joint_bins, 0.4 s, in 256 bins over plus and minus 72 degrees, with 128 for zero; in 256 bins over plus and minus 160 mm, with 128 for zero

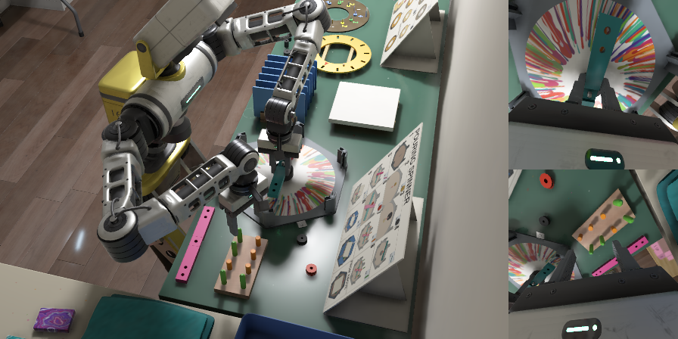R joints 95 61 -83 124 -81 98 -94, 354 -226 154, -1 0 -100, -38 -93 0, 68. L joints 110 20 -115 119 99 -66 11, 330 45 66, 0 1 -100, -99 -15 0, 28. Torso joints 349. Base. Camera 789 -1035 1227, -32 64 -70, 91 40 -5

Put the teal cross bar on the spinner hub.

128 128 128 128 128 128 128 157 127 128 128 128 127 129 128 42 128 128 128 128
